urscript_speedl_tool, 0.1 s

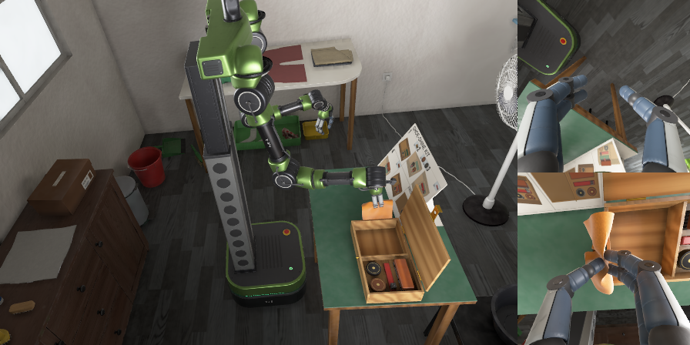R 368 1200 1058, 19 98 -1, 0 -1 -100, 0, tips 0 -7 143, 12 8 145, -12 8 145. L 231 1240 1658, 0 100 0, 77 0 64, 46, tips 0 32 146, 12 -31 147, -12 -31 146. Base. Camera 2151, -8 67 73, 99 11 0

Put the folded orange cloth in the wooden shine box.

speedl(in_tool([-0.011, 0.057, 0.039, 0.00, -0.14, 0.00]), a=5) # right
rq_move(255) # right
set_thumb([0.000, 0.000, 0.000]) # right
set_index([0.000, 0.000, 0.000]) # right
set_middle([0.000, 0.000, 0.000]) # right
speedl(in_tool([0.000, 0.000, 0.000, 0.00, 0.00, 0.00]), a=5) # left
rq_move(163) # left
set_thumb([0.000, 0.000, 0.000]) # left
set_index([0.000, 0.000, 0.000]) # left
set_middle([0.000, 0.000, 0.000]) # left
set_base([0.000, 0.000, 0.00])
